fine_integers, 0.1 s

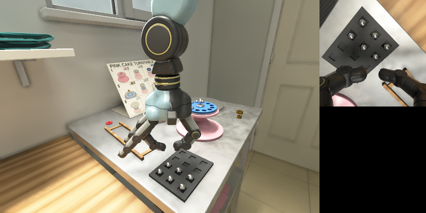R 565 233 58, 0 -1 -100, 66 75 -1, 19, tips 0 -22 158, 30 124 158, 0 20 160, -30 124 157. Base. Camera 311 463 315, 73 -58 -35, -63 -77 -4
56504,23309,5802,-11003,-29424,140,1942,0,-2243,15769,3034,12400,15762,0,2030,16036,-3034,12428,15703,0,0,0

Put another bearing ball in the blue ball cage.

56007,24604,3582,-10969,-29508,-46,1942,0,-2272,15772,3034,12492,15732,0,1970,16029,-3034,12446,15685,-3,0,1
